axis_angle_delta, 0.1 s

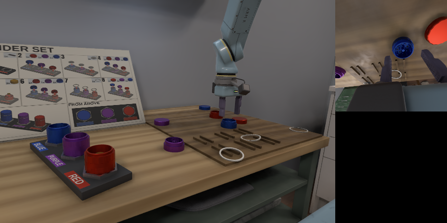R 562 -83 58, -1 0 -100, 1 -100 0, 60. Base. Camera 73 430 206, 83 -51 -21, -52 -85 2

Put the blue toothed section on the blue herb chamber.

position: -0.2 0.0 -1.7; rotation: -0.06 -0.11 -0.99 0.5
base: 0.0 0.0 0.0
